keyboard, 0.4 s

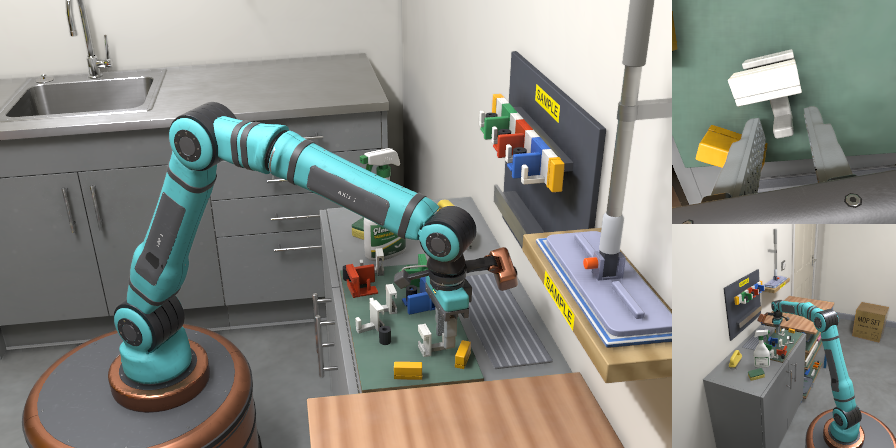R 169 890 1226, 0 100 0, -23 0 97, 33. Base. Camera 1730, -2 46 89, 100 5 0

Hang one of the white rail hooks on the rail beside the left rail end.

> f3 x33
